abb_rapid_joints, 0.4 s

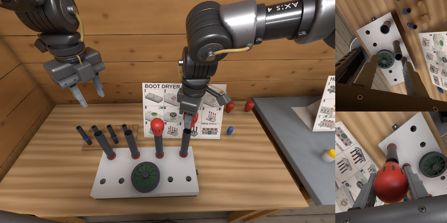R joints 118 3 -105 103 -71 24 114, 459 -17 318, 0 -1 -100, -97 24 0, 46. L joints 144 38 -118 126 -73 37 54, 409 269 424, 0 1 -100, 87 -49 0, 44. Torso joints 820. Base. Camera 129 13 696, 68 10 -73, 14 -99 0
T_ROB_R: MoveAbsJ [117.7,2.5,-104.7,102.6,-71.5,24.3,114.3], vmax, fine, tool0;
T_ROB_R: g_MoveTo 46.3;
T_ROB_L: MoveAbsJ [143.8,37.9,-118.0,125.7,-72.8,37.3,53.6], vmax, fine, tool0;
T_ROB_L: g_MoveTo 44.2;
Set_torso [819.7];
Set_base [0.0,0.0,0.0];

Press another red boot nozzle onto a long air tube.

T_ROB_R: MoveAbsJ [116.6,1.7,-104.7,102.6,-71.1,23.1,115.1], vmax, fine, tool0;
T_ROB_R: g_MoveTo 36.4;
T_ROB_L: MoveAbsJ [143.8,38.1,-118.0,125.8,-72.8,37.3,53.6], vmax, fine, tool0;
